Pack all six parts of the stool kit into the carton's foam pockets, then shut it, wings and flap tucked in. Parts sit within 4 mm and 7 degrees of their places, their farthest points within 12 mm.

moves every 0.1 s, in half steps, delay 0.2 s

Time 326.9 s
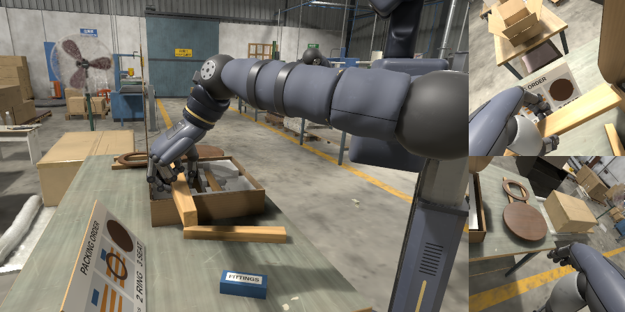C517 R549539555500600500412500547096t515488623i521606624m504606625r487607622l472604602e629526588 L474556387510596525595483528026t515473624i523432625m506432625r490457556l478458551e554510327

L498528603
L496528604500502500500
L495524607t503480494
L495522607
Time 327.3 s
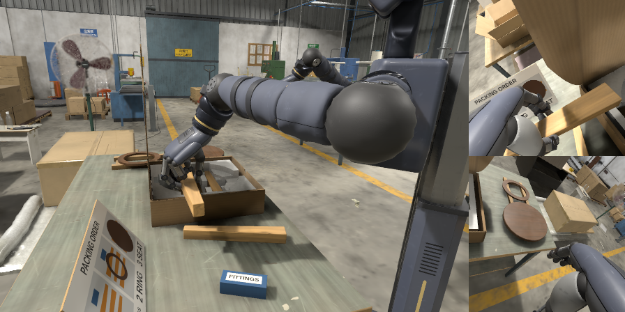C517 R549539555500600500412500547096t515488623i521606624m504606625r487607622l472604602e629526588 L474564412510596525595483526026t515473624i523432625m506432625r490457556l478458551e533515336

L492522605
L492520605e421528579
L495518607502502499500e428524587
L493516607e434522593
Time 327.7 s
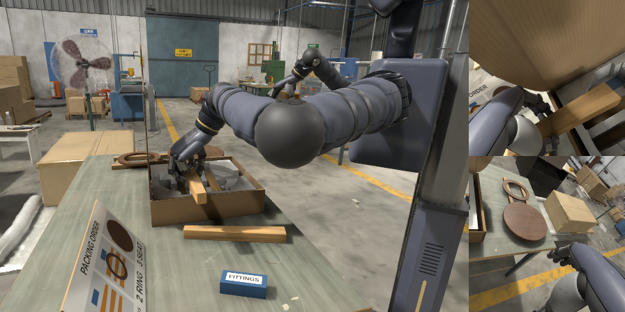C517 R549539555500600500412500547096t515488623i521606624m504606625r487607622l472604602e629526588 L473569435510596524595483526026t516473624i523432625m506432625r490457556l478458551e514522352

L495518607e441520599
L495516607
L497516606
L499518601
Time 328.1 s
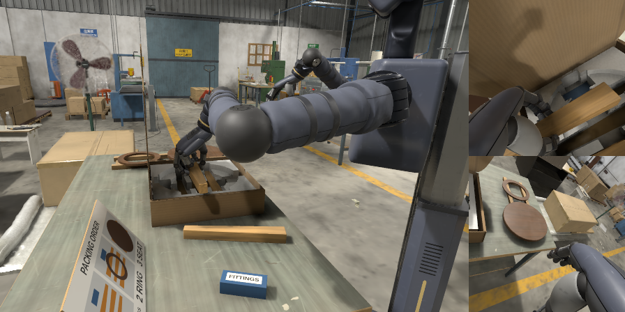C517 R549539555500600500412500547096t515488623i521606624m504606625r487607622l472604602e629526588 L472572456511596525595483525026t516473624i523432625m506432625r490457556l478458551e504525367

L501516587
L501516566
L501520536e493504539
L500524513
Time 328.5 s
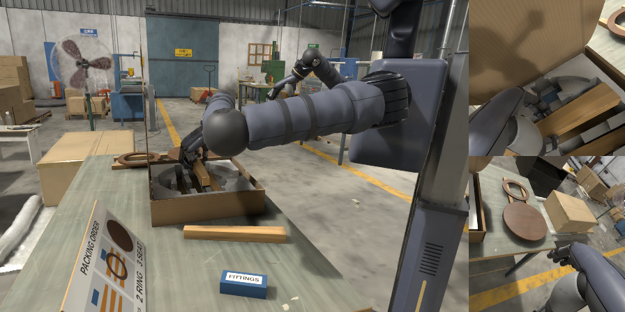C517 R549539556500600500412500547096t515488623i521606624m504606625r487607622l472604602e629526588 L471576477511596525595483525026t516473624i523432625m506432625r490457556l478458551e497530388

L501516502
Lt501480494
hold
hold
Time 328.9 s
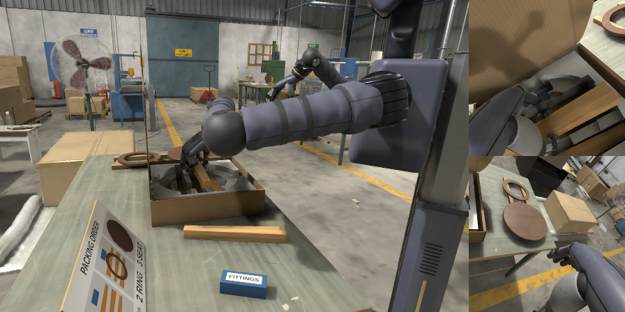C517 R549539555500600500412500547096t515488623i521606624m504606625r487607622l472604602e629526588 L471580480511596525595483525026t516473624i523432625m506432625r490457556l478458551e496532393

hold
hold
L501498497
hold
L499498498
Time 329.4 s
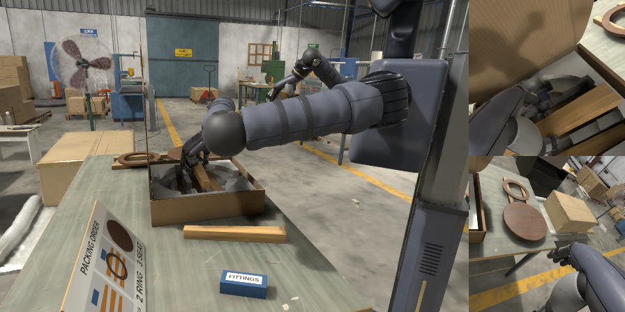C517 R549539555500600500412500547096t515488623i521606624m504606625r487607622l472604602e629526588 L471580480511596525595483525026t515473624i523432625m506432625r490457556l478458551e496532393

hold
hold
L500498500498500501500
L502498499498500505500
L504500499498500511500
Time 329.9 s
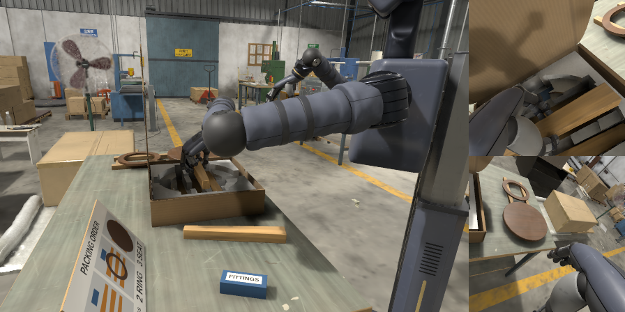C517 R549539555500600500412500547096t515488623i521606624m504606625r487607622l472604602e629526588 L471580480511596525595483525026t515473624i523432625m506432625r490457556l478458551e496531393

L502504499
L500508500
L500510500
L502512499
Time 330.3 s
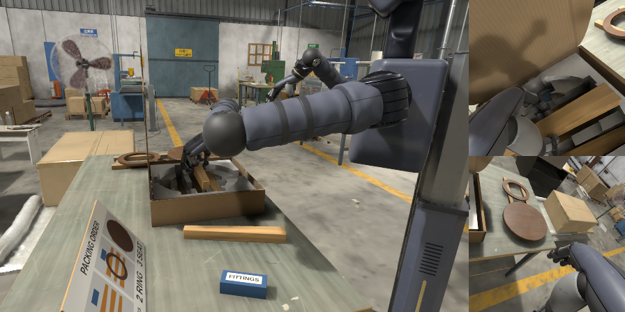C517 R549539555500600500412500547096t515488623i521606624m504606625r487607622l472604602e629526588 L471581479506597524596488526026t515473624i523432625m506432625r490457556l478458551e496532393

L502510499
L500510500
L500510500
L500510500
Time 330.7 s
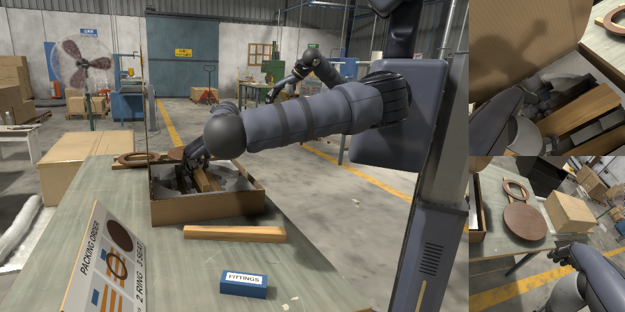C517 R549539555500600500412500547096t515488623i521606624m504606625r487607622l472604602e629526588 L471584479506597524596488526026t515473624i523432625m506432625r490457556l478458551e497533393

L500510500
L500510500
L502510499
L502510499
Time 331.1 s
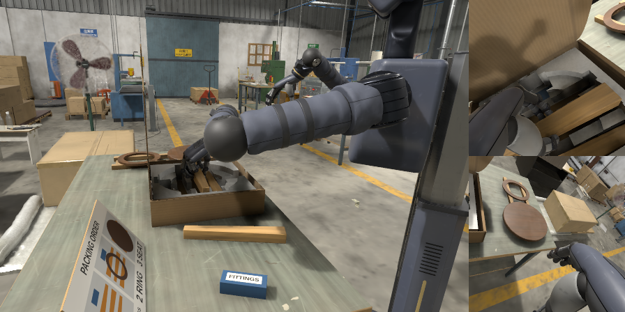C517 R549539555500600500412500547096t515488623i521606624m504606625r487607622l472604602e629526588 L471586479506597524596488526026t515473624i523432625m506432625r490457556l478458551e497534393

L500510500
L500508500
L500504500
hold
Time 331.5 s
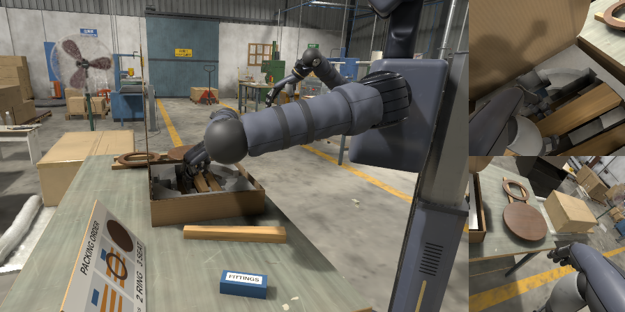C517 R549539555500600500412500547096t515488623i521606624m504606625r487607622l472604602e629526588 L471588479506597524596488525026t515473624i523432625m506432625r490457556l478458551e497535393

hold
L501518497
L501534497502500499500
L501538497
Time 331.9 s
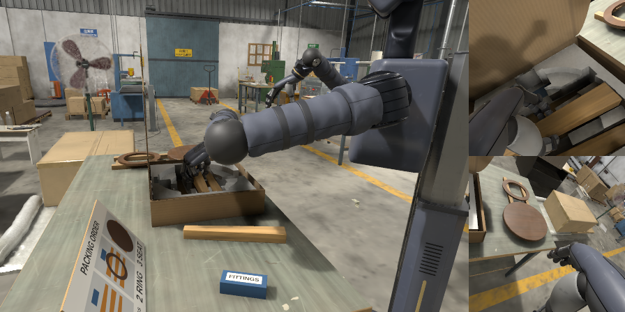C517 R549539555500600500412500547096t515488623i521606624m504606625r487607622l472604602e629526588 L471589480506597524596488525026t515473624i523432625m506432625r490457556l478458551e497536394

L500530500
L500516500
hold
hold
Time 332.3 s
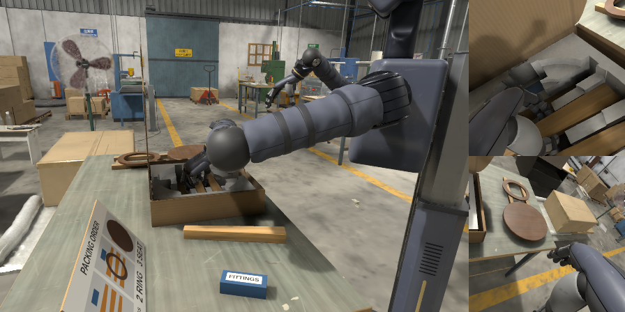C517 R549539555500600500412500547096t515488623i521606624m504606625r487607622l472604602e629526588 L471597479506597524596487525026t515473624i523432625m506432625r490457556l478458551e498540393

hold
Lt501490498i499506499m500505499
Lt501500500i500501500m500501500
Lt500501500i500498500m500499500
Lt500502500i500497500m500497500
Lt500503500i500496500m500496500
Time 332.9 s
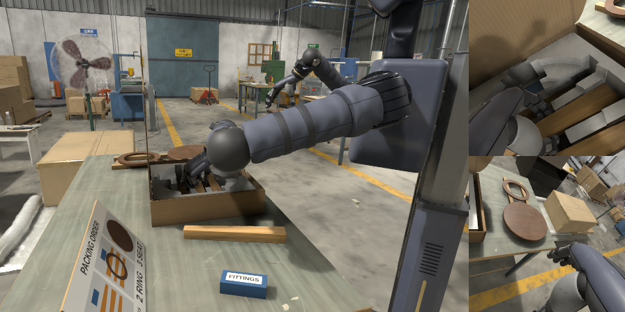C517 R549539555500600500412500547096t515488623i521606624m504606625r487607622l472604602e629526588 L471597479506597524596487525027t515474624i523431626m506432625r490457556l478458551e498540393

L500500500t500505500i500496500m500495500r500501502l500501501
Lm500497500r500503503l501503503
Lr500501505l500501504
Lr500501503l500501503
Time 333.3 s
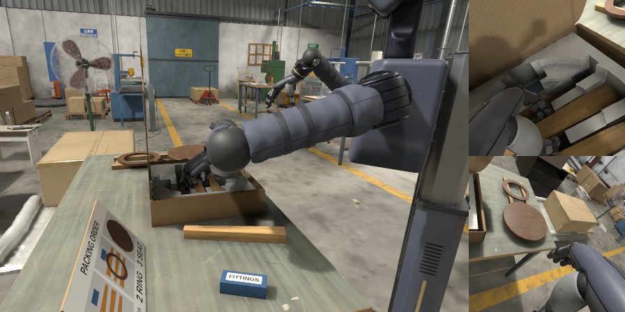C517 R549539555500600500412500547096t515488623i521606624m504606625r487607622l472604602e629526588 L471597479506597524596488525037t515478624i523427626m506427625r490458557l478459551e498540393

Lr500500502l501501506
L502490499r500499504e496488501
L502472499r500500504
L500454500
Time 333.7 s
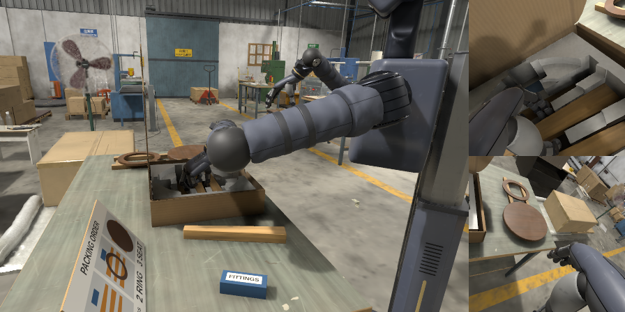C517 R549539555500600500412500547096t515488623i521606624m504606625r487607622l472604602e629526588 L472597479506597524596487525039t515480624i523426626m506426625r490459561l479461557e498539393

L500442500
L500442500r500501501
L500450500
L497456493496500501500r500501501
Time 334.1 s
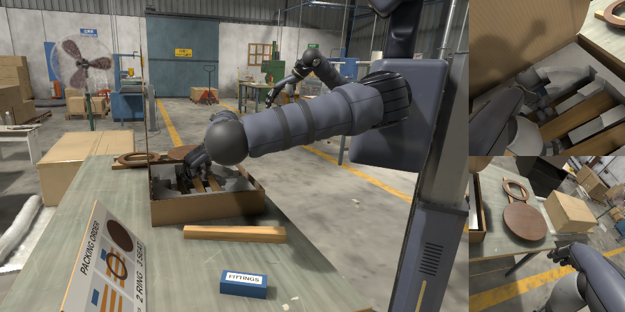C517 R549539555500600500412500547096t515488623i521606624m504606625r487607622l472604602e629526588 L472588479506597524596488525039t515480624i523426626m506426625r490459564l479461559e497535393

L492456479492500501500r500500501
L489452464488500502500e497468486
L486442450482502504500e497458482
L483438444477502507500e499458479
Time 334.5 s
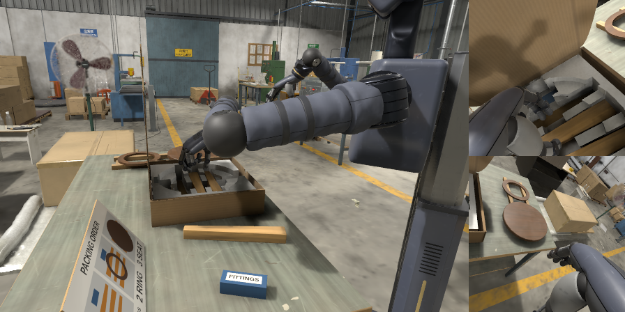C517 R549539555500600500412500547096t515488623i521606624m504606625r487607622l472604602e629526588 L471578477505597522596489526039t515480624i523426626m506426625r490460566l479461559e496531392

L483440442474502505500e500462483
L486450450478500504500e501468485
L490464461486500503500e503478484
L493478475e503490486
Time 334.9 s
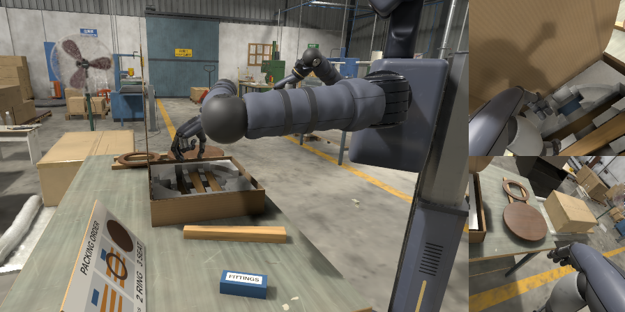C517 R549539555500600500412500547096t515488623i521606624m504606625r487607622l472604602e629525588 L467565465502600506597497526039t515480624i523426626m506426625r490460566l479461559e496522388

Le502494493
hold
hold
hold
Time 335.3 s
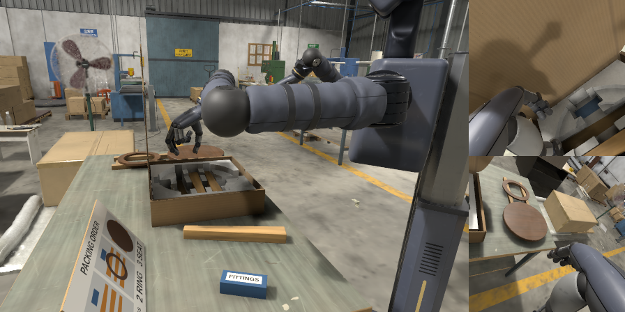C517 R549539555500600500412500547096t515488623i521606624m504606625r487607622l472604602e629526588 L465560459500600500597500526039t515480624i523426626m506426625r490460566l479461559e496519385

hold
hold
B500500495
B500500485
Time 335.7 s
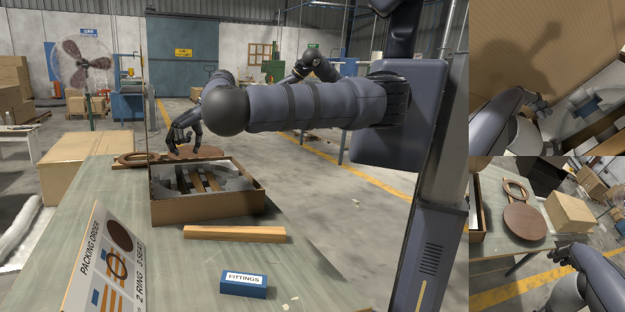C517 R549539555500600500412500547096t515488623i521606624m504606625r487607622l472604602e629526588 L465560459500600500597500526039t515480624i523426626m506426625r490460566l479461559e496519385

B500500473
R503500503 B500500462
B500500453
B500500445
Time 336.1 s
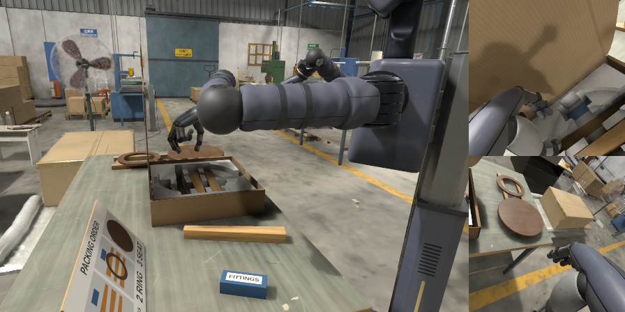C517 R557539560500600500416500554096t515488623i521606624m504606625r487607622l472604602e639526587 L466560470500600500598500519039t515480624i523426626m506426625r490460566l479461559e492519394

L501500502 B499500438
R503500501 B499500432
L503498501 B499500426
B499500423
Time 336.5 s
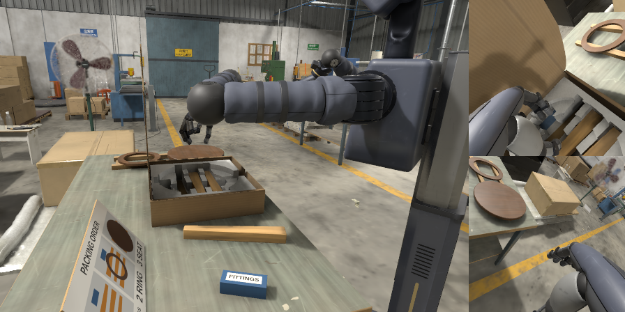C517 R575539568500600500425500566096t515488623i521606624m504606625r487607622l472604602e657526583 L472560494500600500600500503039t515480624i523426626m506426625r490460566l479461559e486519411

B499500422
L500500500 B499500421
B499500422
B499500425
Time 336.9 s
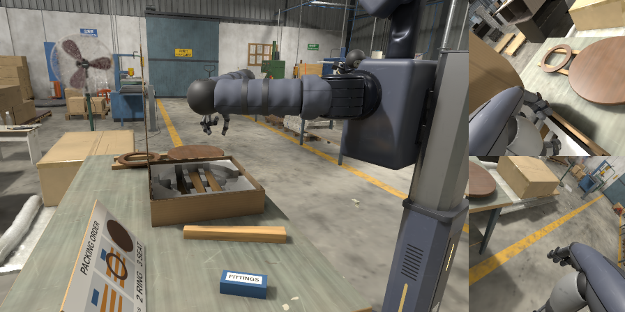C517 R609539576500600500445500584096t515488623i521606624m504606625r487607622l472604602e695526566 L489560531500600500597500477039t515480624i523426626m506426625r490460566l479461559e481519451

B499500429
B499499435
B499499442
B498499450
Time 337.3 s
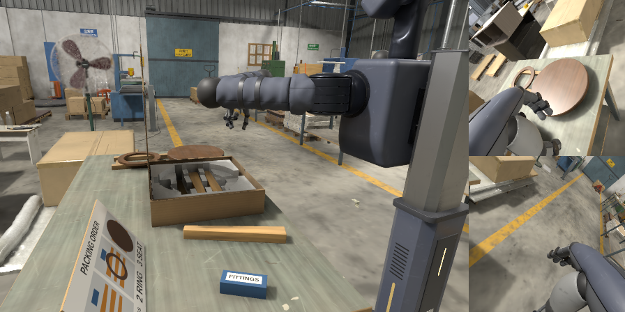C517 R637539575500600500464500593096t515488623i521606624m504606625r487607622l472604602e718526546 L510560557500600500590500456039t515480624i523426626m506426625r490460566l479461559e485519481

R497500499 B498499458
L499500496 B499499468
L497500497 B500499479
R496500501 B500499491
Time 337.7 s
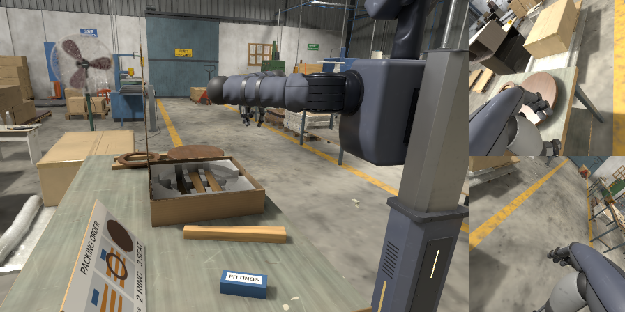C517 R653539571500600500477500597096t515488623i521606624m504606625r487607622l472604602e730526532 L525560570500600500583500445039t515480624i523426626m506426625r490460566l479461559e490519497

L496500500 B503499498
B510499501
B521499502
B532500506
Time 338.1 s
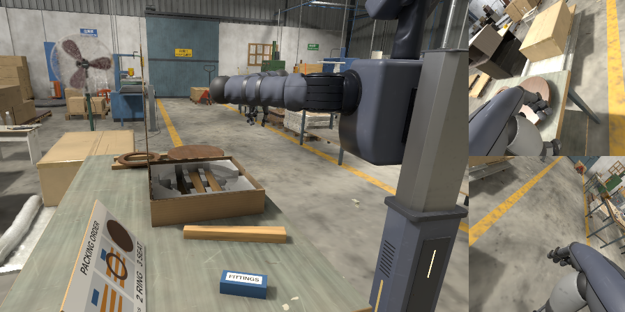C517 R655539571500600500479500598096t515488623i521606624m504606625r487607622l472604602e732526531 L527560572500600500582500443039t515480624i523426626m506426625r490460566l479461559e491519500

B542500510
B550501510
B556501509
B561501508
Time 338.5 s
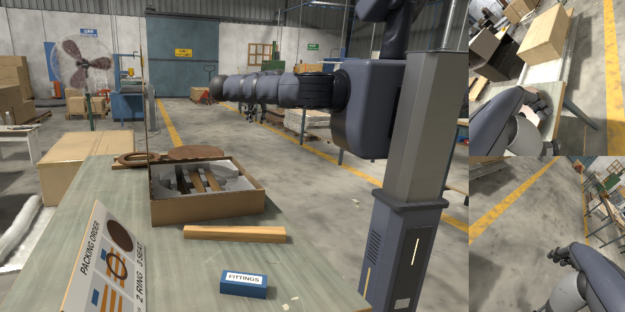C517 R654539585500600500480500598096t515488623i521606624m504606625r487607622l472604602e730526542 L526560588500600500581500442039t515480624i523426626m506426625r490460566l479461559e489519514

B565501506
B567502506
B567502505
B566502503
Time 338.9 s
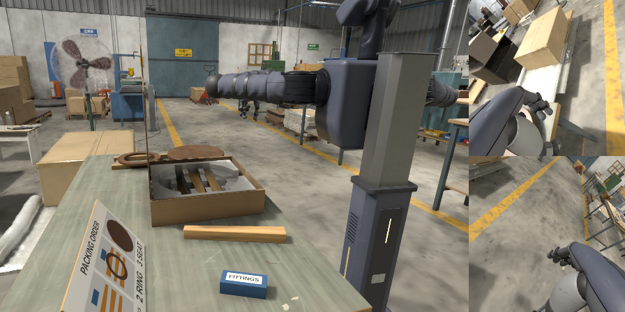C517 R646539616500600500479500598096t515488623i521606624m504606625r487607622l472604602e723526576 L519560618500600500582500443039t515480624i523426626m506426625r490460566l479461559e482519546

B563502501
B558502500
B552502499
B544502498
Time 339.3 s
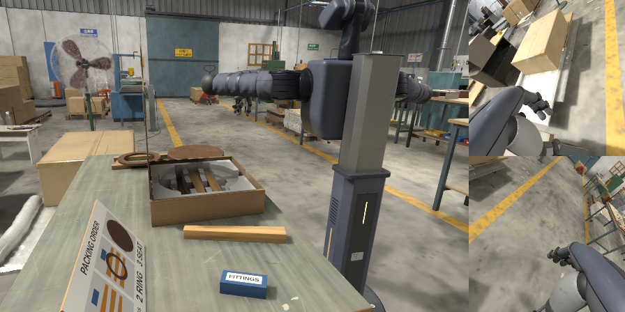C517 R640539641500600500479500598096t515488623i521606624m504606625r487607622l472604602e718526597 L512560641500600500582500443039t515480624i523426626m506426625r490460566l479461559e477519566

B536501497
B526501496
B516501497
hold
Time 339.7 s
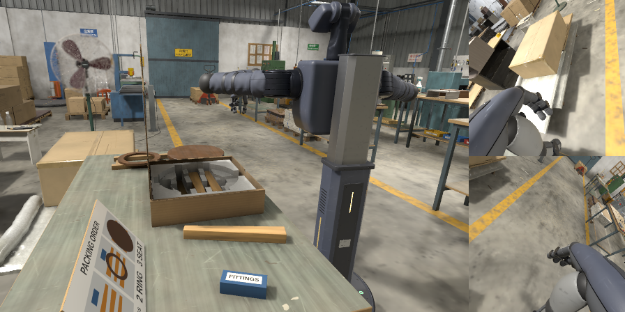C517 R636539659500600500479500598096t515488623i521606624m504606625r487607622l472604602e713526617 L508560659500600500582500443039t515480624i523426626m506426625r490460566l479461559e473519585

B501501502
B499501510
B500501519
B500501527
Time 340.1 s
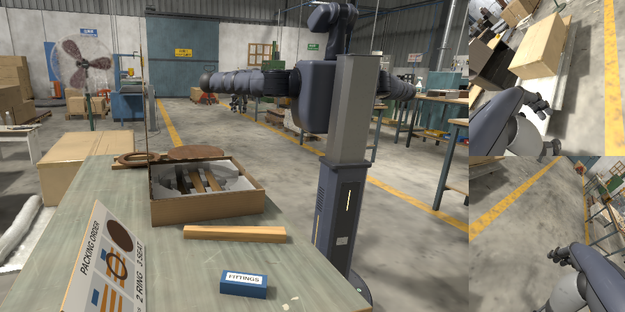C517 R636539661500600500479500598096t515488623i521606624m504606625r487607622l472604602e713526620 L508560661500600500582500443039t515480624i523426626m506426625r490460566l479461559e472519590

R494500502 L496502501 B500501532
B500501538
L499498496 B500501544
B500501550
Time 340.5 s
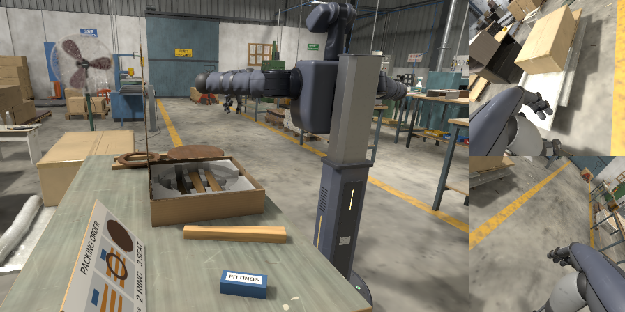C517 R625539664500600500471500596096t515488623i521606624m504606625r487607622l472604602e706526629 L498560654500600500587500450039t515480624i523426626m506426625r490460566l479461559e469519581

L499500498 B500501555
R498500501 B500501560
B500501565
L499500498 B499501569
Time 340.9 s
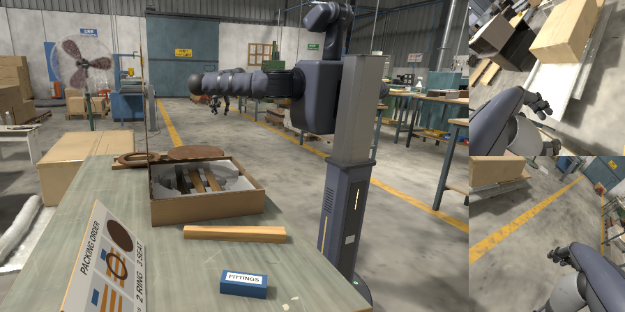C517 R602539666500600500454500589096t515488623i521606624m504606625r487607622l472604602e686526648 L479560633500600500594500467039t515480624i523426626m506426625r490460566l479461559e463519554

B499502572
B500502576
B500502579
R497500499 B499502581
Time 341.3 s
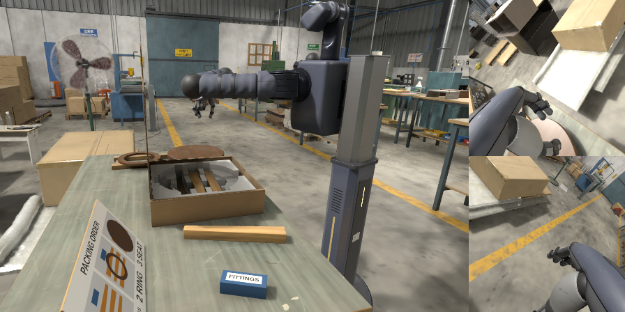C517 R578539665500600500438500578096t515488623i521606624m504606625r487607622l472604602e668526661 L463560609500600500599500485039t515480624i523426626m506426625r490460566l479461559e462519532

L499500498 B499502582
B499502584
B499502584
B499502584
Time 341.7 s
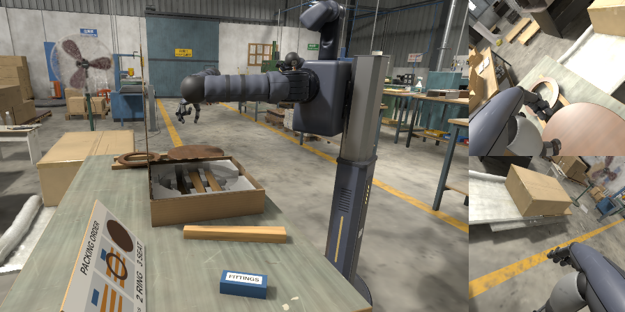C517 R543539654500600500419500558096t515488623i521606624m504606625r487607622l472604602e627526676 L448560568500600500599500513039t515480624i523426626m506426625r490460566l479461559e470519491

B499502584
B499502582
B499502580
B499502577
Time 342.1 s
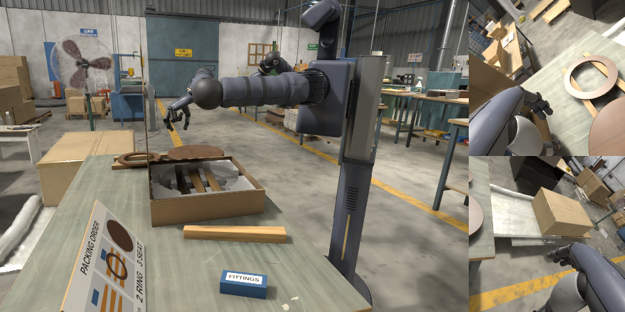C517 R516539636500600500407500536096t515488623i521606624m504606625r487607622l472604602e591526679 L445560530500600500593500538039t515480624i523426626m506426625r490460566l479461559e486519460

B499502575
B498502571
B498502567
B498502563
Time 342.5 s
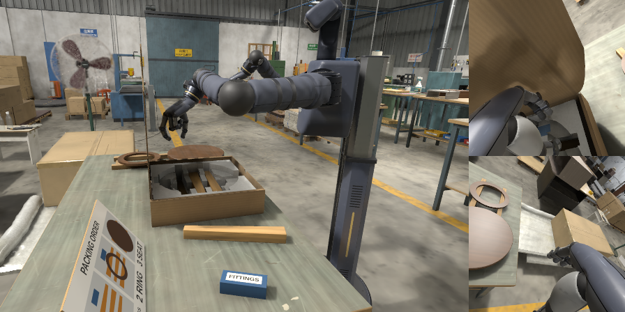C517 R495539615500600500401500514096t515488623i521606624m504606625r487607622l472604602e559526673 L451560495500600500582500558039t515480624i523426626m506426625r490460566l479461559e507519437

L501498502 B498502558
R501500502 B498503552
B498503547
L501500502 B498503541
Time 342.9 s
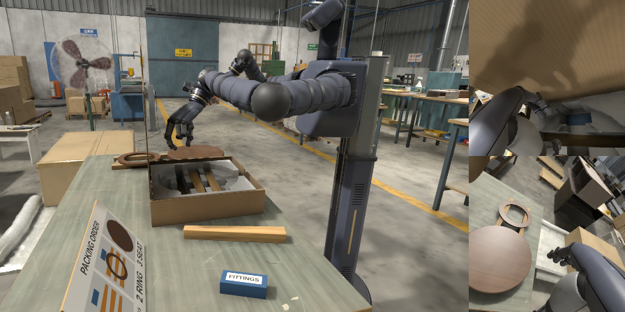C517 R483539595500600500400500496096t515488623i521606624m504606625r487607622l472604602e536526664 L461560470500600500570500572039t515480624i523426626m506426625r490460566l479461559e526519422

B498503535
R501500502 B498503529
R501500502 B499503522
L499500503 B499503515
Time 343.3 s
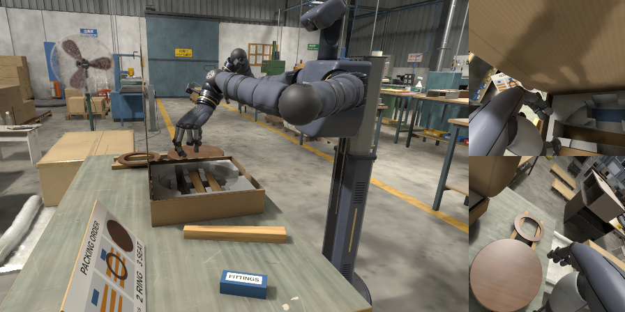C517 R479539584500600500401500486096t515488623i521606624m504606625r487607622l472604602e525526658 L469560457500600500562500578039t515480624i523426626m506426625r490460566l479461559e537519416

R501500502 L497500503 B499503507
hold
hold
hold
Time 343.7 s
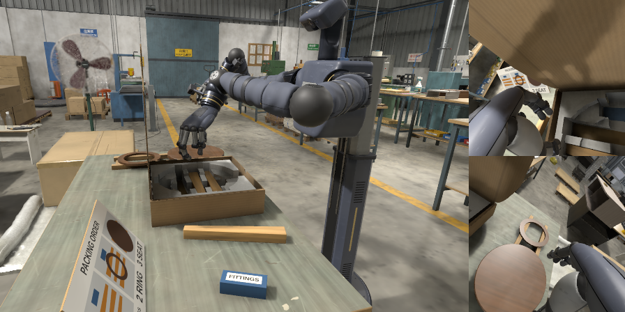C517 R477539580500600500402500482096t515488623i521606624m504606625r487607622l472604602e519526655 L472560452500600500559500580039t515480624i523426626m506426625r490460566l479461559e543519414

hold
hold
L512508487500496500500t500505500i500496500m500495500 B500500500
L526518473500492500500
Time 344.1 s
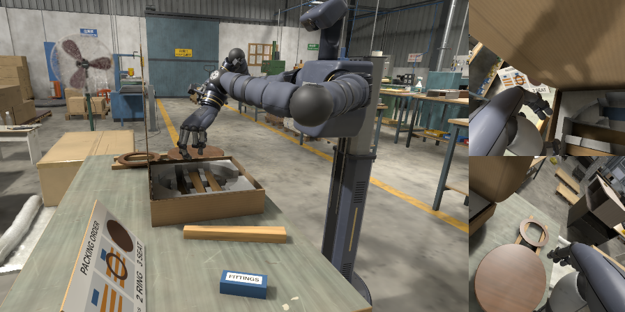C517 R477539580500600500402500482096t515488623i521606624m504606625r487607622l472604602e520526655 L472560452500600500559500580039t515480624i523426626m506426625r490460566l479461559e543519414

L541528455500482500500
L552534444500474500500
L556540438500470500500
L558544438500468500500
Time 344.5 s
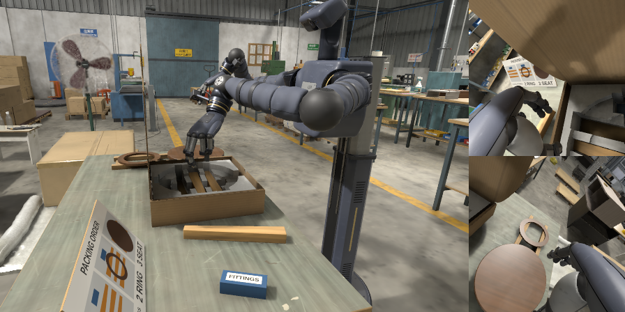C517 R477539580500600500402500482096t515488623i521606624m504606625r487607622l472604602e520526655 L478564445500600500551500586048t515485624i523422626m506421625r490460566l479461559e548521410

L558544438499468498500
L557544436499468498500e555504477
L556546434500470500500e553502482
L553548435500470500500e555502482
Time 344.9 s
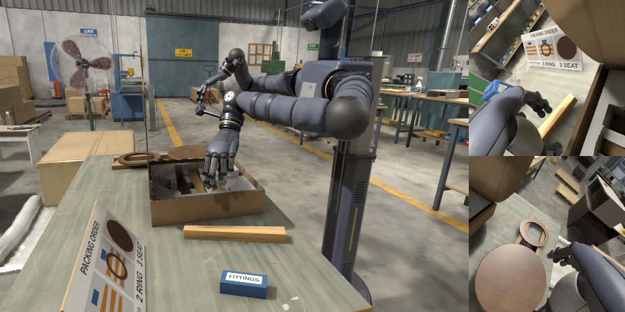C517 R477539580500600500402500482096t515488623i521606624m504606625r487607622l472604602e520526655 L491574431500600500529500596048t515485624i523422626m506421625r490460566l479461559e559524405

L548546441500472500500
L539542451500476500500
L525534469499482498500
L512524487499490498500
